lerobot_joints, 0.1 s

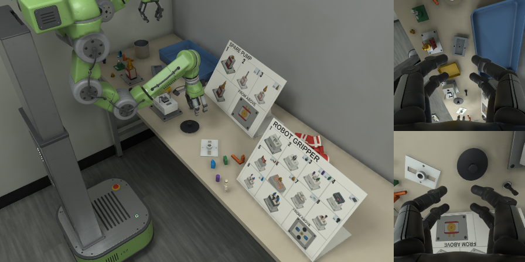R joints 9 -17 49 87 123 142 36, 468 -265 139, 14 -5 -99, 20 98 -2, 40, tips 18 -28 146, 18 28 147, -18 28 147, -18 -28 147. L joints 10 22 75 21 105 165 -100, 586 288 321, 0 0 -100, 97 -26 0, 40, tips 18 28 146, 18 -28 146, -18 -28 146, -18 28 147. Torso joints 794. Base. Camera -256 -1252 1124, 43 60 -68, 81 -59 -1
{"right_j1.pos": 8.9, "right_j2.pos": -16.9, "right_j3.pos": 48.6, "right_j4.pos": 86.7, "right_j5.pos": 122.7, "right_j6.pos": 142.3, "right_j7.pos": 36.3, "right_grip.pos": 31, "right_thumb_x.pos": 18.4, "right_thumb_y.pos": -27.9, "right_thumb_z.pos": 146.4, "right_index_x.pos": 18.4, "right_index_y.pos": 27.8, "right_index_z.pos": 146.7, "right_middle_x.pos": -18.4, "right_middle_y.pos": 27.9, "right_middle_z.pos": 146.8, "right_ring_x.pos": -18.4, "right_ring_y.pos": -27.6, "right_ring_z.pos": 146.8, "left_j1.pos": 10.1, "left_j2.pos": 21.9, "left_j3.pos": 75.2, "left_j4.pos": 21.3, "left_j5.pos": 104.9, "left_j6.pos": 164.9, "left_j7.pos": -100.4, "left_grip.pos": 31, "left_thumb_x.pos": 18.4, "left_thumb_y.pos": 27.9, "left_thumb_z.pos": 146.4, "left_index_x.pos": 18.4, "left_index_y.pos": -27.7, "left_index_z.pos": 146.2, "left_middle_x.pos": -18.4, "left_middle_y.pos": -27.7, "left_middle_z.pos": 146.2, "left_ring_x.pos": -18.4, "left_ring_y.pos": 27.9, "left_ring_z.pos": 146.7, "t1.pos": 794.1, "forward.pos": 0.0, "left.pos": 0.0, "turn_left.pos": 0.0}

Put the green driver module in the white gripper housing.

{"right_j1.pos": 16.5, "right_j2.pos": -15.0, "right_j3.pos": 44.6, "right_j4.pos": 88.1, "right_j5.pos": 127.6, "right_j6.pos": 136.0, "right_j7.pos": 36.0, "right_grip.pos": 31, "right_thumb_x.pos": 18.4, "right_thumb_y.pos": -28.4, "right_thumb_z.pos": 146.4, "right_index_x.pos": 18.4, "right_index_y.pos": 26.7, "right_index_z.pos": 146.8, "right_middle_x.pos": -18.4, "right_middle_y.pos": 27.6, "right_middle_z.pos": 146.7, "right_ring_x.pos": -18.4, "right_ring_y.pos": -27.7, "right_ring_z.pos": 146.7, "left_j1.pos": 10.1, "left_j2.pos": 22.0, "left_j3.pos": 75.1, "left_j4.pos": 21.3, "left_j5.pos": 104.9, "left_j6.pos": 164.8, "left_j7.pos": -100.4, "left_grip.pos": 31, "left_thumb_x.pos": 18.4, "left_thumb_y.pos": 27.0, "left_thumb_z.pos": 145.8, "left_index_x.pos": 18.4, "left_index_y.pos": -27.8, "left_index_z.pos": 146.2, "left_middle_x.pos": -18.4, "left_middle_y.pos": -27.8, "left_middle_z.pos": 146.2, "left_ring_x.pos": -18.4, "left_ring_y.pos": 27.9, "left_ring_z.pos": 146.2, "t1.pos": 794.0, "forward.pos": 0.1, "left.pos": 0.0, "turn_left.pos": 0.0}
